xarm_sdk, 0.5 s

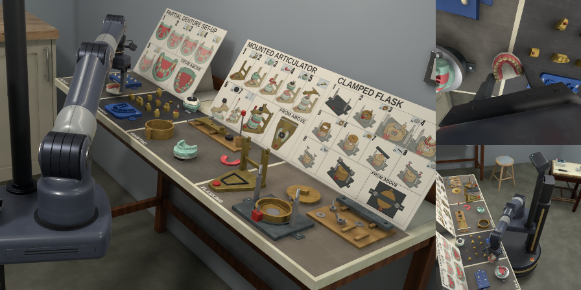R 223 645 43, 1 -1 -100, 79 -61 1, 64. Base. Camera 77 -1269 690, 26 88 -41, 97 -24 10
arm.set_servo_cartesian([223.2, 644.9, 43.5, 179.2, 0.2, 52.2])
arm.set_gripper_position(495)
base.move(0.0, 0.0, 0.0)

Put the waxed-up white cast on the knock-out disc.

arm.set_servo_cartesian([223.2, 644.9, 52.8, 179.2, 0.2, 52.2])
arm.set_gripper_position(421)
base.move(0.1, 0.1, 0.0)
